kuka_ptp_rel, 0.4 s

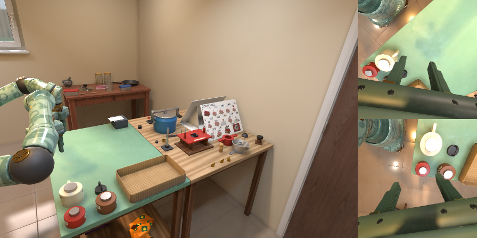R joints 115 39 -77 121 -114 129 -72, 378 -140 319, 0 0 -100, 93 36 0, 72. L joints 118 35 -92 110 145 -114 61, 441 124 282, 0 0 -100, 78 62 0, 45. Torso joints 282. Base. Camera 363 -961 782, 56 73 -39, 81 -59 6

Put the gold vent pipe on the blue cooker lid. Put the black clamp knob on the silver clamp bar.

R: PTP_REL {A1 0.01, A2 0.03, A3 0.03, A4 0.06, A5 0.01, A6 0.01, A7 0.03}
L: PTP_REL {A1 0.03, A2 0.00, A3 0.00, A4 0.05, A5 0.01, A6 0.01, A7 0.04}
SET_base({forward 0.8, left -94.6, turn_left 0.11})
